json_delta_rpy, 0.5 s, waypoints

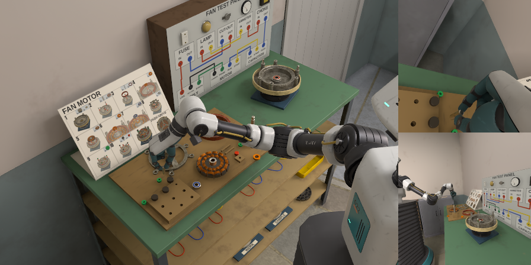R 522 -417 150, 5 1 -100, 97 22 5, 0, tips 15 37 124, 16 57 125, 6 44 65, -10 42 57, -22 41 52. Base. Camera 418 484 1098, -2 -74 -67, -100 6 -4

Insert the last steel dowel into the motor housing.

{"arm": {"position": {"x": 9.4, "y": -15.3, "z": 27.3}, "rotation": {"roll": -0.3, "pitch": -0.1, "yaw": -2.8}, "thumb": {"thumb_x": 0.6, "thumb_y": 5.2, "thumb_z": -1.8}, "index": {"index_x": 0.8, "index_y": -5.4, "index_z": -1.8}, "middle": {"middle_x": 0.0, "middle_y": 0.0, "middle_z": 0.1}, "ring": {"ring_x": -0.9, "ring_y": -0.3, "ring_z": -0.5}, "little": {"little_x": 0.6, "little_y": -0.4, "little_z": 0.1}}, "base": {"forward": 0.0, "left": -0.1, "turn_left": 0.0}}
